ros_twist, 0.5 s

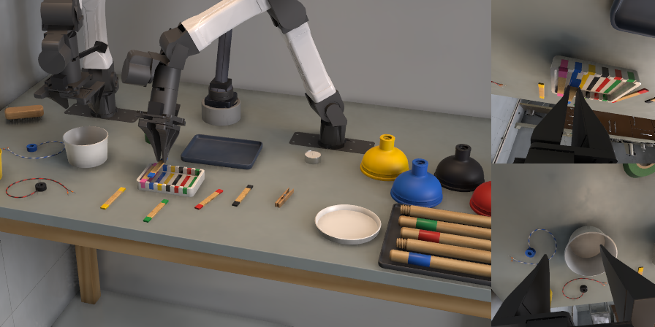R 266 -249 115, -5 -1 -100, 1 100 -1, 75. L 331 -29 48, 50 0 -87, -1 100 0, 11. Camera 1811 597 890, -85 -25 -47, -28 96 0

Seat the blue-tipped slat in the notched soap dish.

right_twist: {linear: {x: 0.000, y: 0.000, z: 0.000}, angular: {x: 0.00, y: 0.00, z: 0.00}}
right_gripper: {position: 0.075}
left_twist: {linear: {x: -0.001, y: -0.001, z: -0.009}, angular: {x: 0.00, y: 0.00, z: 0.01}}
left_gripper: {position: 0.008}
